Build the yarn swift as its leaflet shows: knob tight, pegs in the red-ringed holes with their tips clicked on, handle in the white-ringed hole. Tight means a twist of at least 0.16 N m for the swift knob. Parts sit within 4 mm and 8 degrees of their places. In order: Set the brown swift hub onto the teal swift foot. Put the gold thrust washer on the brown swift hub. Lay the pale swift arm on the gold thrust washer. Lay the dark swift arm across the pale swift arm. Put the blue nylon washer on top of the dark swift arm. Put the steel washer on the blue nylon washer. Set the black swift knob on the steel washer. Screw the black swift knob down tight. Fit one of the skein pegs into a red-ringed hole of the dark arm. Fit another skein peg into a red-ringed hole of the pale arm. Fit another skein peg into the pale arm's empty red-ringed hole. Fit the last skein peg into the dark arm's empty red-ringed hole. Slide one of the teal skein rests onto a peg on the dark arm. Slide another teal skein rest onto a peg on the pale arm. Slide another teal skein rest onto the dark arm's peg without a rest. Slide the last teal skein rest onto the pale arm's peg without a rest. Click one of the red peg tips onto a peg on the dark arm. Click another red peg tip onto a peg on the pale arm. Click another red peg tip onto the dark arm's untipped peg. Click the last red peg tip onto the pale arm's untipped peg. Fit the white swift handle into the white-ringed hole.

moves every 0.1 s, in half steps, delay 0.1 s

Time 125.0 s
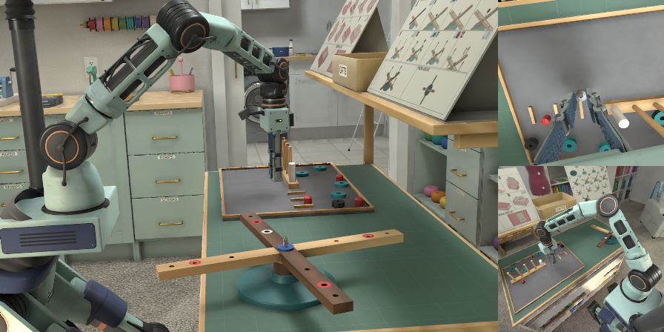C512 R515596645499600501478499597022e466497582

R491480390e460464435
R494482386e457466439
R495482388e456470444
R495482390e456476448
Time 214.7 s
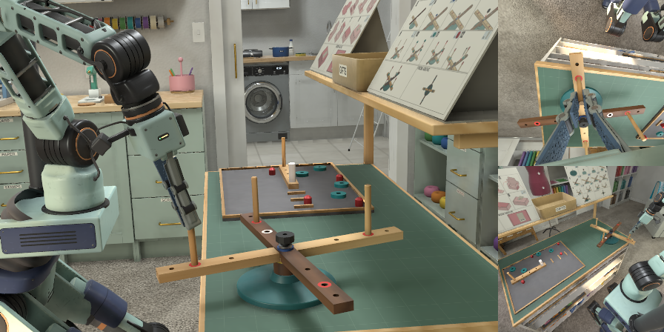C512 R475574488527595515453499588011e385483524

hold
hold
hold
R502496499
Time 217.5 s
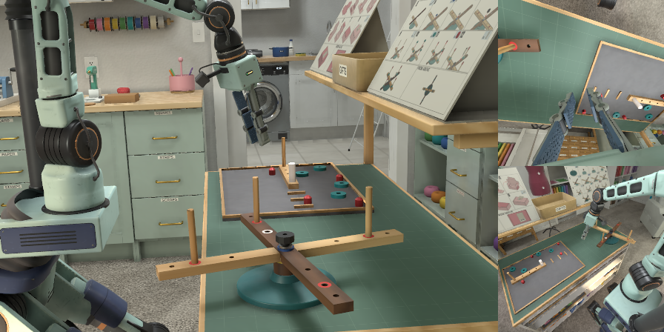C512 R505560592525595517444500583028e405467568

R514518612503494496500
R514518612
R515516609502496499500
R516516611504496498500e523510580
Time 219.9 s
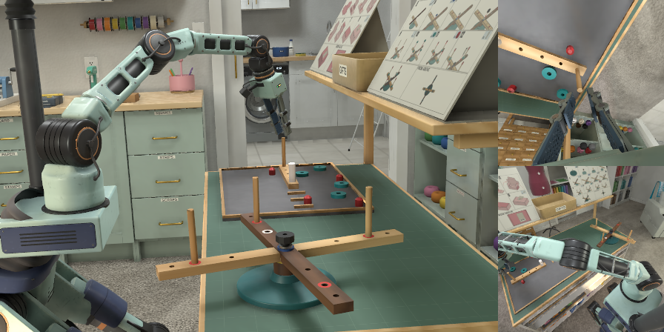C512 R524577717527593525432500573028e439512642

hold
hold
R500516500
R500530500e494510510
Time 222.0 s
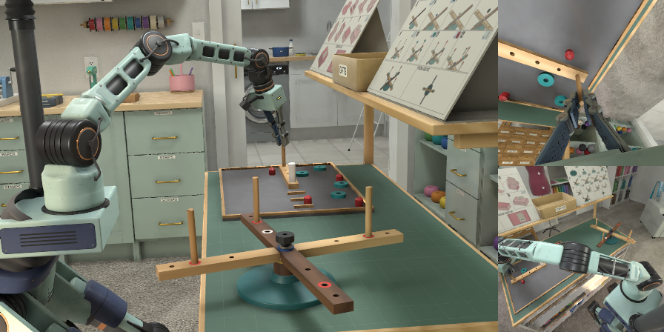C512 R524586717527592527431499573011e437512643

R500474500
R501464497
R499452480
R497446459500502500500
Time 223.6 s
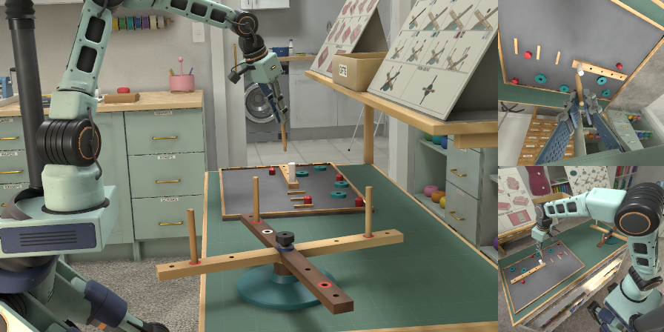C512 R521559657534590527438499578011e419475607

R500490390500506500500e482482446
R500492390500506500500
R503494391500506500500
R503498391500506500500
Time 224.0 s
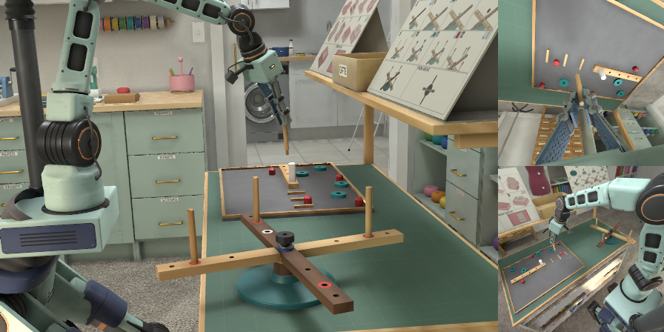C512 R521557634535590527441499581011e415470593

R504500393500506500500
R505500392497506499500
R506500389498506501500
R505502392500506500500
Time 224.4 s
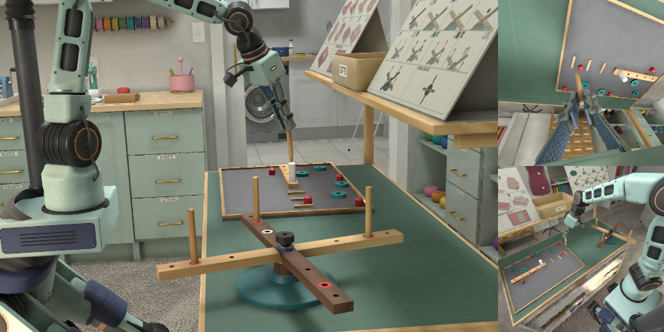C512 R522556610537589526445499583011e413468583

R506504389500506500500
R507504391500506500500
R509504394498506501500e521504510
R508504393497506499500e529506512
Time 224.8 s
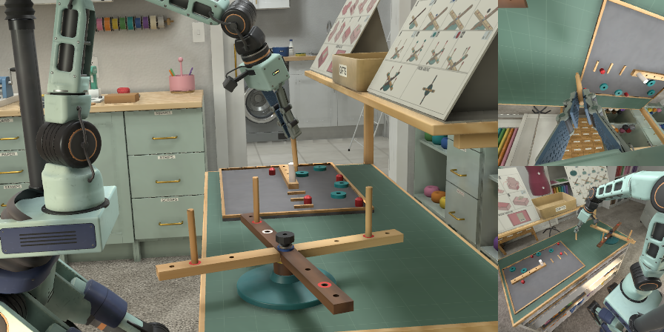C512 R524557586538589525448498585011e414468580

R506504394499506498500e536508509
R506504389500506500500
R507502391500506500500
R509502390499506498500
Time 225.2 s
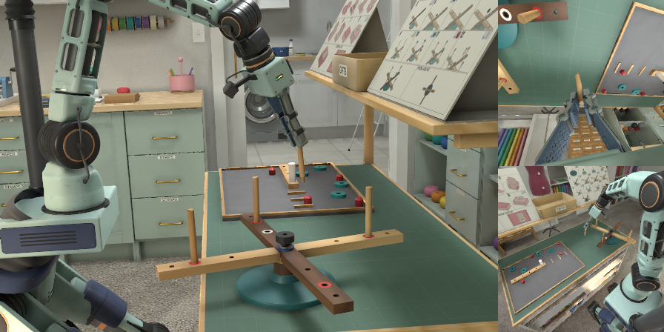C512 R526557560539589523452499588011e425471582

R508500393499506498500
R508500393499506498500
R506500389500506500500e564526476
R505502392500506500500e563528470
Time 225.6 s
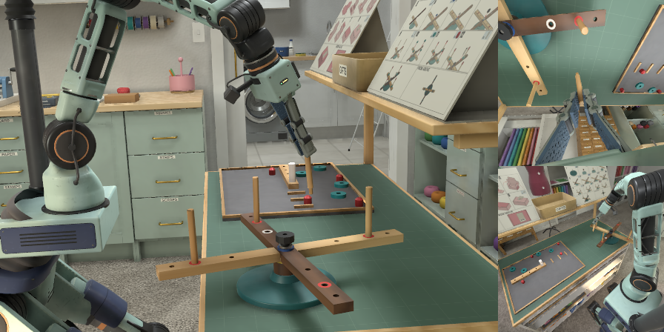C512 R528557536541589521456499590011e438475578

R504502390499508498500e558530459
R503502391499506498500e551532451
R501504392500506500500e550536443
R501508392498506501500e546540436
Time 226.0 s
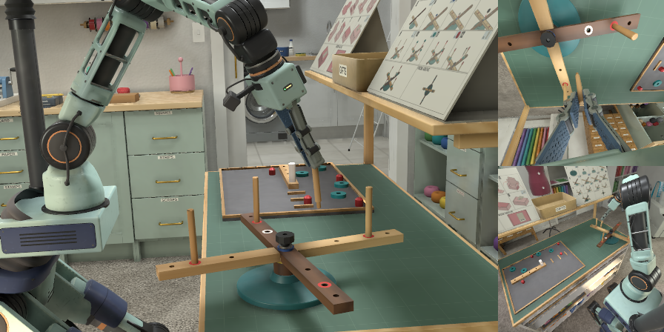C512 R529557516542588520459499591011e448481571

R500512390498506501500e541542432
R499514393498506501500e535544428
R496518394497506504500e529548425
R493520394497506504500e523554423
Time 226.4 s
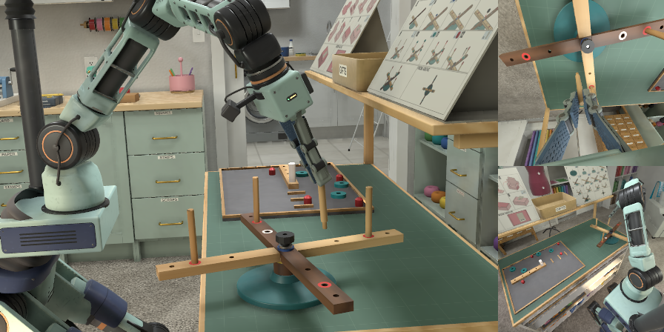C512 R529560489541589518464499593011e460493551

R491526395497506504500
R491532399496506506500
R490528420496506506500
R492520446497504504500
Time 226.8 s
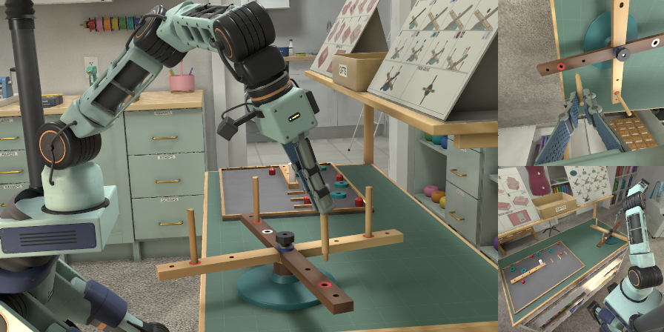C512 R528565469538591515467498594011e462503537

R495510473
R500504491
hold
hold
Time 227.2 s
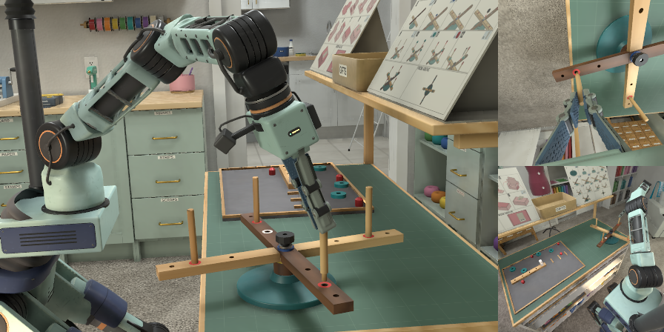C512 R527568462537592513468499595011e462508530

R499500498
R498500496
R498506496
R500512500
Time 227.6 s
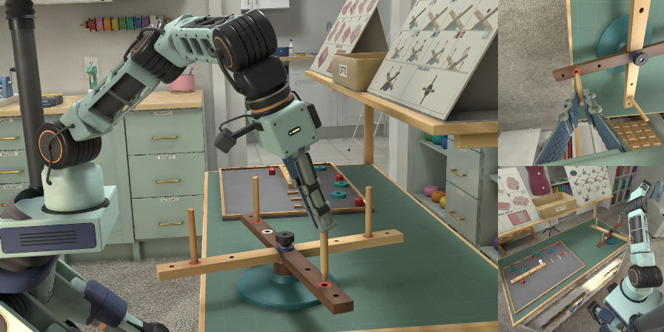C512 R527568461537592513468499595011e462508530

R500518500
R500520500
R501520497503500501500
R503516496504500503500
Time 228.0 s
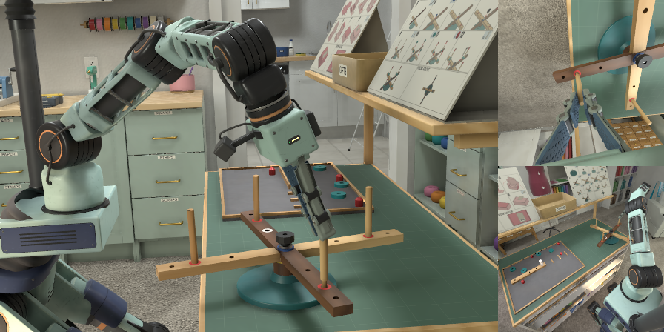C512 R527571461537592513468499595011e462509530

R501510497504500503500
hold
hold
R503510496503500501500
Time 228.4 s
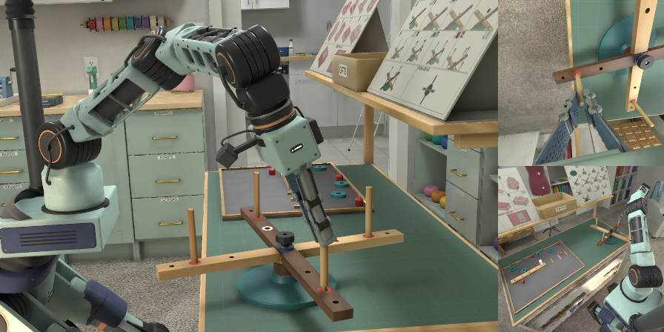C512 R527573461536592515468497595011e462511528

R503518492508500503500
R503522492
R502518495504500500500
hold
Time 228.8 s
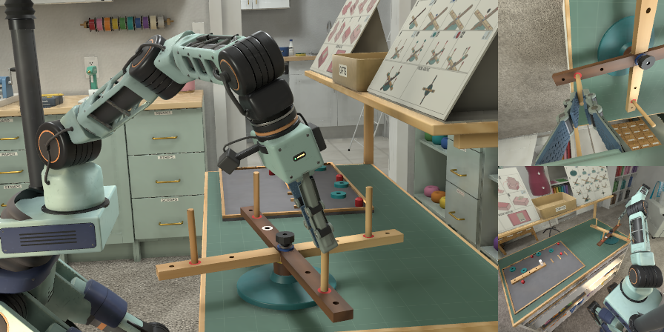C512 R528576460535592519468493595011e462515523

hold
hold
R501500502496502500500
R498490505493502499500
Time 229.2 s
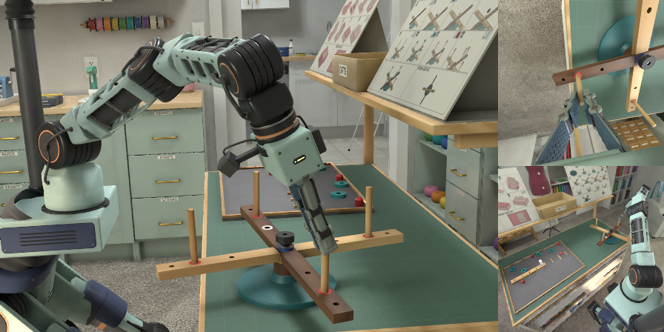C512 R528576459535592519468492595011e462515524

R497484508490500498500
R498484510490500498500e509472536
R499490507e508486525
R499496503498500501517
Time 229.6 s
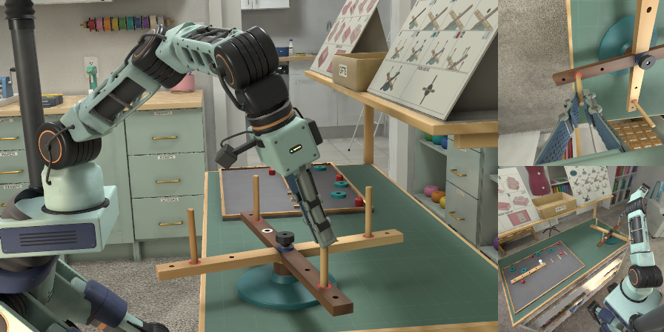C512 R527573461536592513469499595011e463510530

hold
hold
hold
R500498500
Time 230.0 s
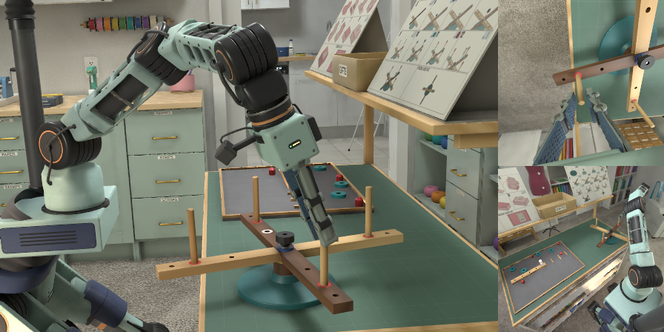C512 R527573461536592512469499595028e463509531

R501478502500498500500
R501454506500496500500
R503434519499490503500
R507428530498480505500
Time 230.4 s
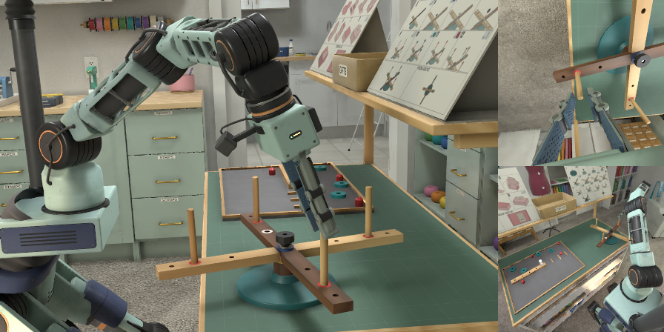C512 R527566462535593513467499594028e461508530

R508442546496472506500
R509468558497466508500
R512488568496462509500
R512504568496462509503
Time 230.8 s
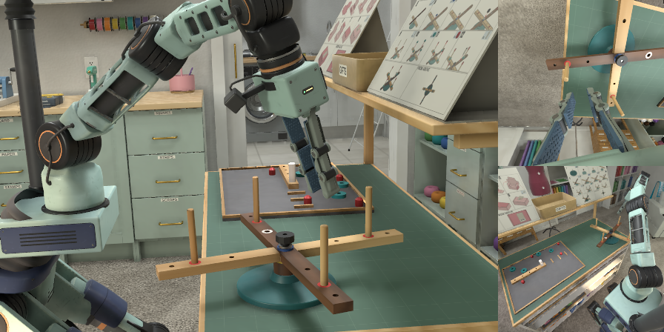C512 R529555473527595517447500585028e462507533

R512512572495462507500e525490553
R510518573493462508503
R510522578491464509500
R509524579491464509500
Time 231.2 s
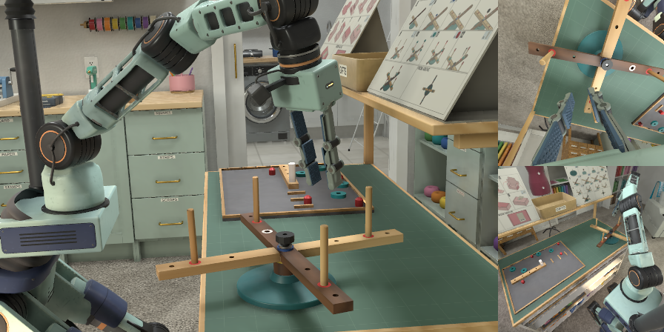C512 R531558489516597519425500566032e467503546

R509524583490462507500
R508526586490464507503
R509526592490464507500
R508526595489464505503e498480584
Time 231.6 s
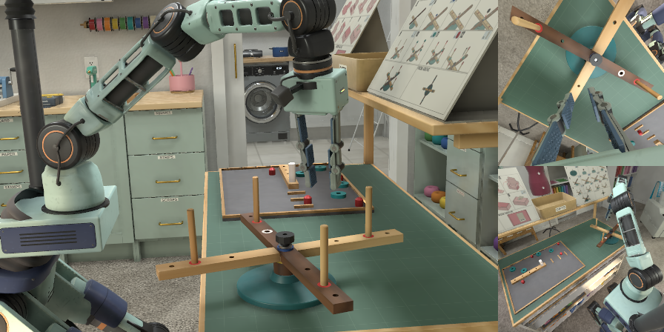C512 R532563505508599515412500547035e467499558

R509526601487462505500e492480590
R508524604487464505500e485480584
R507524606488464504500e478480581
R506522609487464502505e475482578
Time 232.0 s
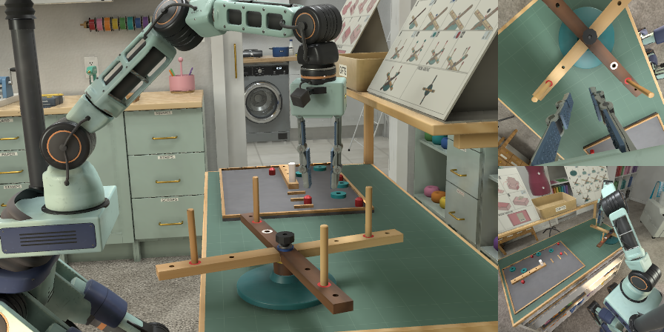C512 R534569526501600507402500521038e465495576

R506522609487466502500e470484574
R508520608487466500503e470488569
R508520608488466499500e468490566
R507520611488468499500
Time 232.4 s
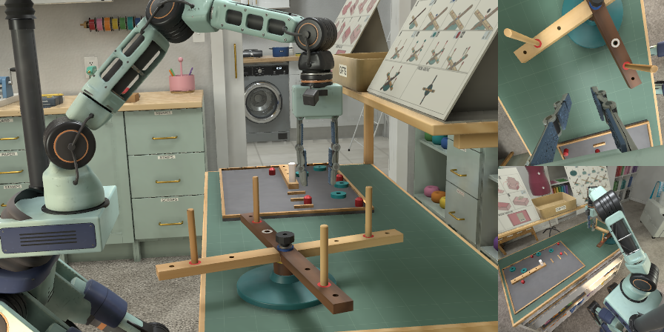C512 R535574550500600497400500494046e459491593

R508518608487468497500
R509518610487468497505
R509518610487468497500e470504556
R510518612488466495500e471508557
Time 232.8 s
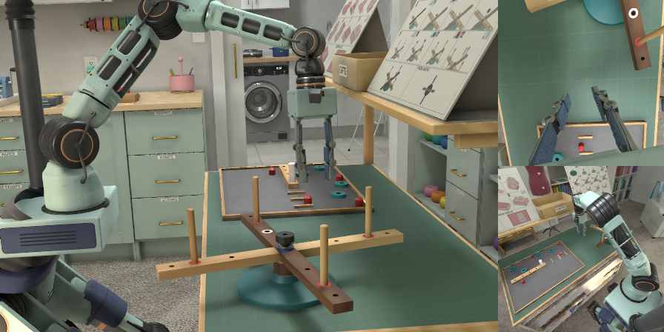C512 R536578573504599488405500470051e451490605

R511514609490468494500e473508552
R511514609490468494503
R513514613489466492500
R513514610489466492500
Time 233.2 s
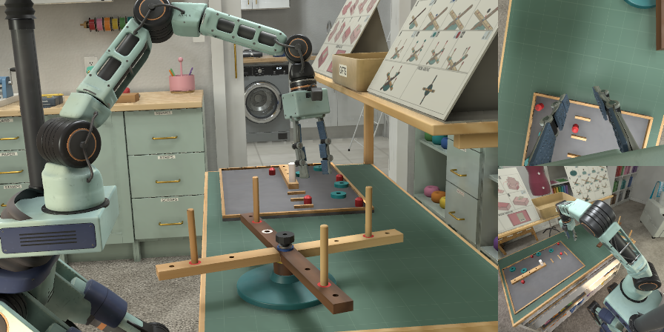C512 R538582598512597481415500447054e445491617

R515514613489464492500e479520547
R516514611490464489503e479522547
R513512610492464488500e480520540
R513512610493464490500e483520533
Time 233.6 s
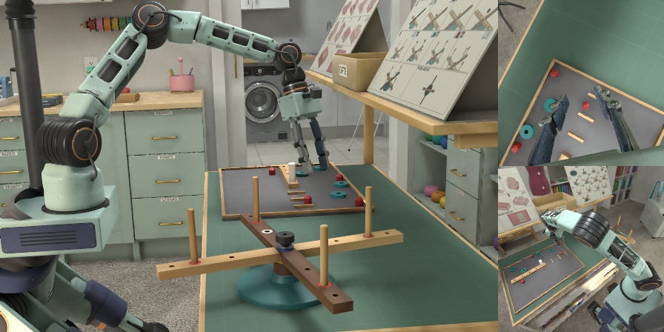C512 R541585625525594477434500425057e439496629

R513514613495464491500e488522533
R513516613495464491500e487522531
R510518612497464490500e490524530
R505520612498464492500e495524525
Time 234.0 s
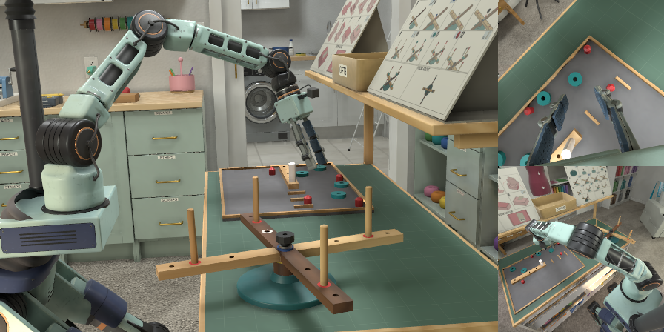C512 R543588649537591481457499410057e437502636

R500520610500466496500e499526521
R496522612501466497500e504528521
R494526611502468499500e508532521
R488528609502470504500e514538520
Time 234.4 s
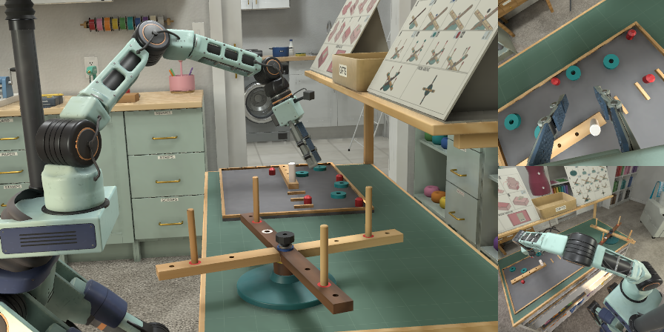C512 R543592670543590490478499402057e437507639

R482532606501472506500
R479532603502474508500
R481528582502480508500
R485520555504488507500
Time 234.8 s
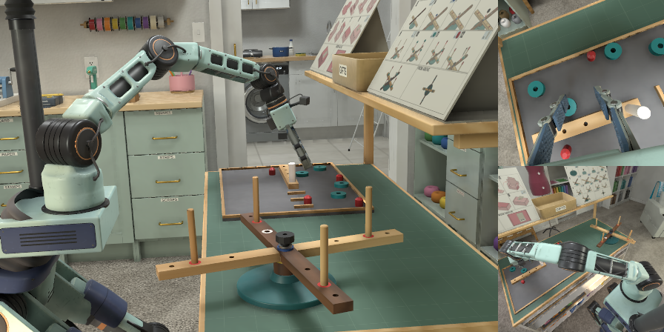C512 R538600696540592499501499400057e443519644

R491510527502494504500
R497502508
hold
hold
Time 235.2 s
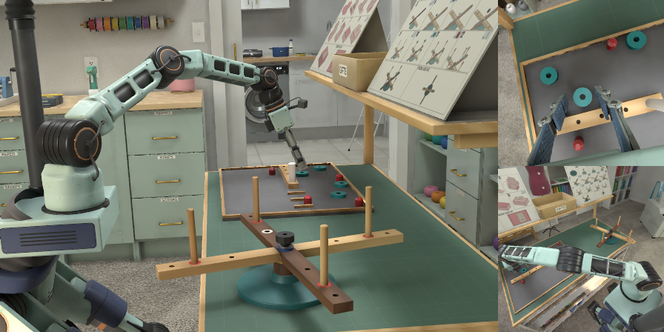C512 R537602701538593501505499400057e444522645

R499510498
R500522496
R501526497
R500518500
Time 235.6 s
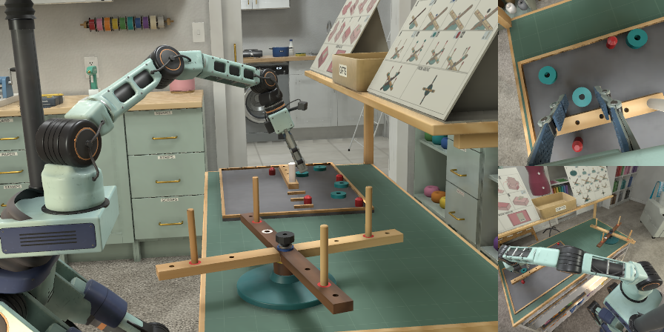C512 R537604701538593502505500400057e444522645

R500508500
R500502500
R500500500500500500471
hold
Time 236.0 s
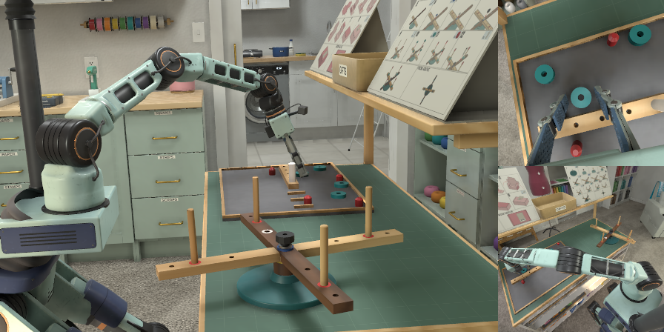C512 R537606701538593502505500400057e444523645

hold
hold
hold
hold
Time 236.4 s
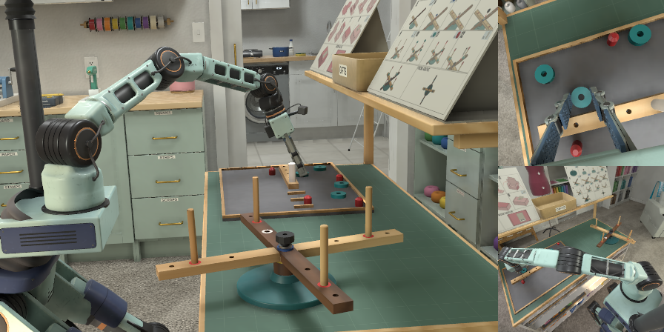C512 R537606701538593502505500400040e444523645

hold
hold
R501478497
R503452489500504500500
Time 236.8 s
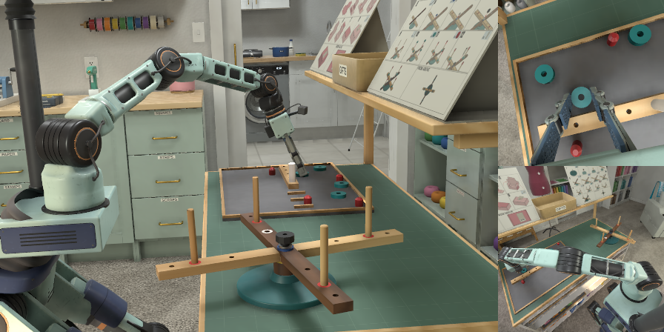C512 R537606701538593502505500400039e444522645

R502426468502510499500e487458488
R501416445500516500500e477446482
R494414427499520498500
R488428414499520498500
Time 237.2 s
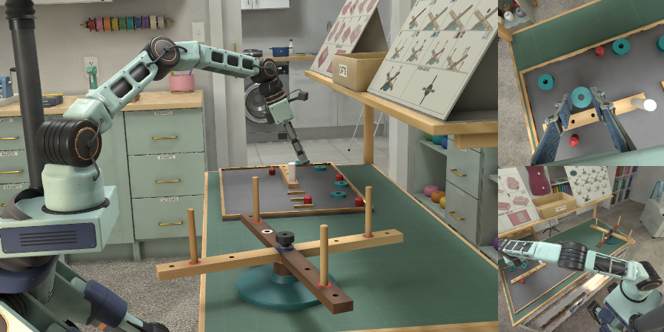C512 R537590692538592499497501400039e439510641

R480442404499520498500
R476452400497518499500
R472460397497516499500e454438463
R469462395497516499500e453442461
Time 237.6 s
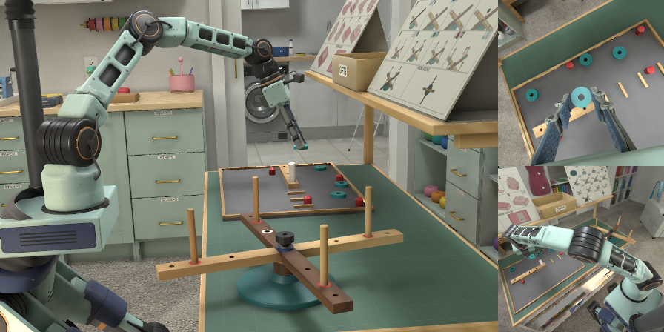C512 R534579674539592495484501401039e432498634

R467468396498514501500e456446457
R465472397498514501500
R466476394497514499500
R466478394497514499500
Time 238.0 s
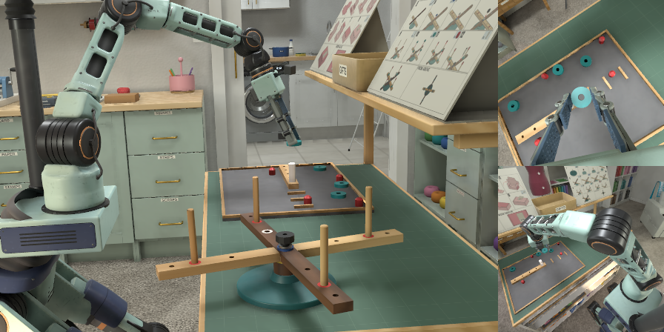C512 R527572651539592491474501403039e422485624

R465480392498514501500
R466482394498514501500e468466442
R467484391498516501500e470470441
R468486393499514503500e474472437
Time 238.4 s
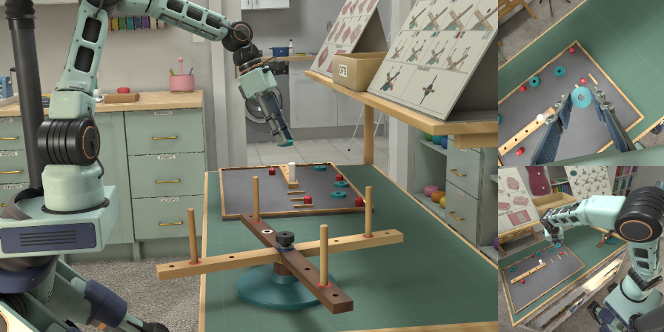C512 R520568628538591486465501406039e414475610

R468490393499514503500
R469492390499516503500
R470492392498516501500
R471494391498516501500
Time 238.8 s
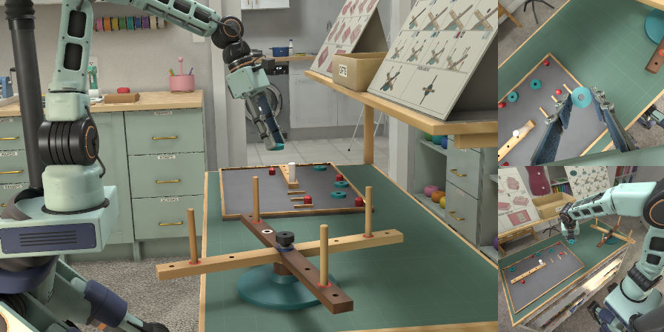C512 R512565601535592482453501412039e409468589

R470496389501516502500
R471498391501516502500
R470498389499516503500
R470498388499516503500e477514397
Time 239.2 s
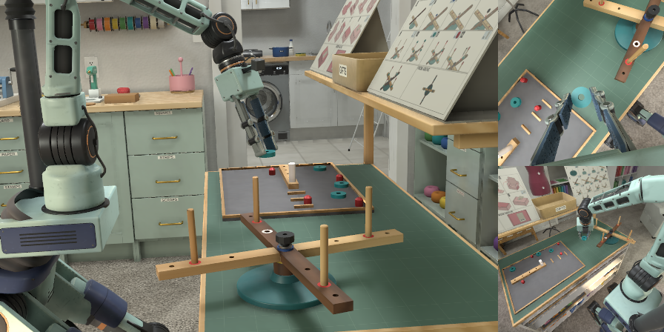C512 R507565581533592480445501417039e407467567

R471496391499514503500
R471496396498514501500
R475496416498512501500
R482496442500508500500
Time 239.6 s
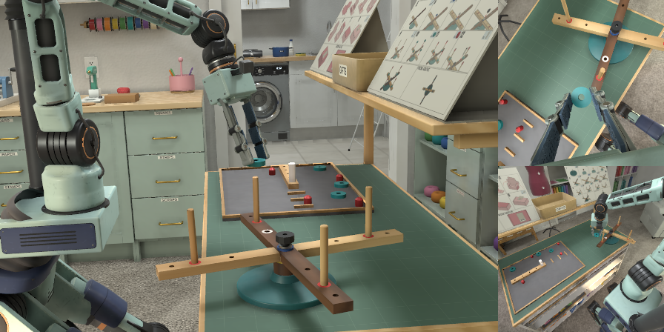C512 R501564557529593476436500423039e401471548

R491498469
R497500490498502501500
hold
hold
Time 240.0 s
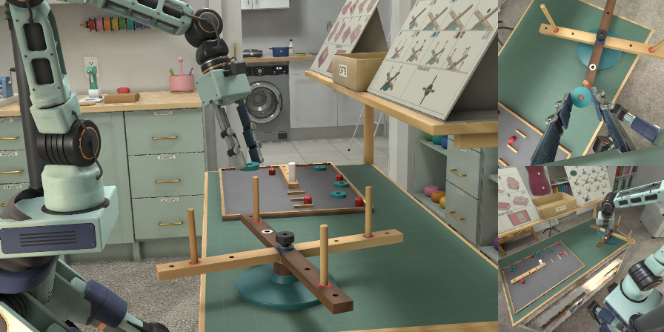C512 R498564549528593475433500425039e398472544

R505500484
R511502469e504502491
R515504463e508504489
R512504467
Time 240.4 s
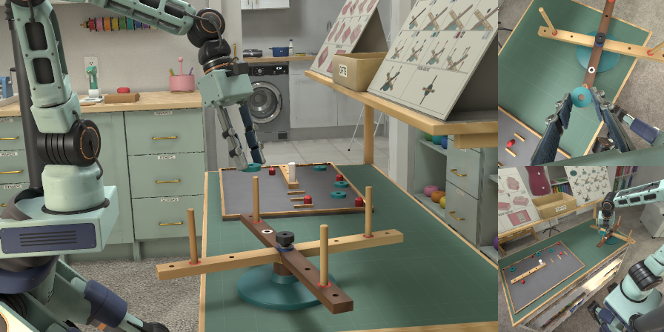C512 R500564545528593475433500425039e399472543

R508502480
R504502494
R500508500
R498514501
